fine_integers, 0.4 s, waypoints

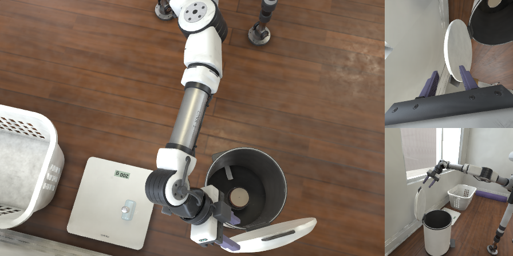R 439 747 612, -31 64 -70, -54 -73 -42, 50. Camera 496 689 1445, -12 -22 -97, -85 53 -1
43886,74739,61169,-23844,5919,6593,4990

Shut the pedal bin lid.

42544,76971,58423,-23895,5798,6641,4990
